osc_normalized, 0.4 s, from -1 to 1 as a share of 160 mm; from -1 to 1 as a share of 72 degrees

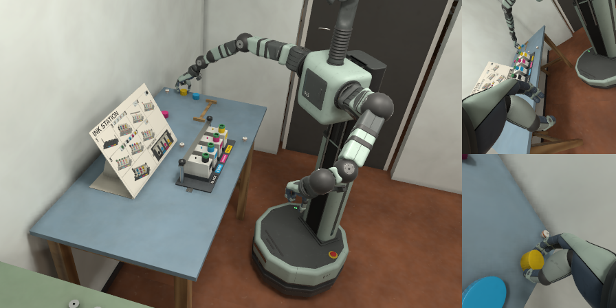R 442 -710 839, 0 0 -100, 87 -50 0, 32, tips 13 17 105, 20 61 106, 5 61 105, -8 35 48. L 454 427 1012, 0 0 -100, 0 100 0, 39, tips 13 -14 105, 20 -65 105, 5 -65 105, -8 -34 56. Base. Camera 1070 1144 1864, -37 -72 -59, -91 41 7

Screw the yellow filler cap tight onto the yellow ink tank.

[0.004, 0.008, 0.165, 0.000, 0.000, 0.007, 0.59, 0.001, 0.006, -0.006, 0.000, 0.000, 0.000, 0.000, 0.000, 0.000, 0.000, 0.006, -0.004, 0.000, 0.000, 0.000, 0.000, 0.000, 0.000, 0.05, 0.000, 0.000, 0.000, 0.000, 0.000, 0.000, 0.000, 0.000, 0.000, 0.000, 0.000, 0.000, 0.000, 0.000, 0.000]
